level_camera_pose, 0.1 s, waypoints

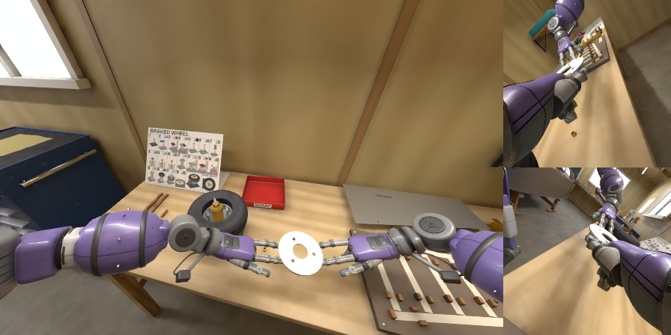R 275 508 234, -24 97 4, -97 -24 7, 0, tips 55 104 74, 27 141 100, 5 40 64, -18 143 100. L -8 508 234, 24 97 4, -97 24 -5, 0, tips 55 -104 74, 22 -142 99, 6 -40 64, -19 -144 98. Base. Head 0 34. Camera 1411, 0 56 83, 100 0 0
R569627308476597504403476507000t500500500i500500500m500500500r500500500 L498627309524597504403524495000t500500500i500500500m500500500r500500500 B500500500 E500500

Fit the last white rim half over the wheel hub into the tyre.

R569624308477597504403476507000t501500500i500502497r501502498 L498624309522597503403522495000i502497496r501500500 B500501500 E498500
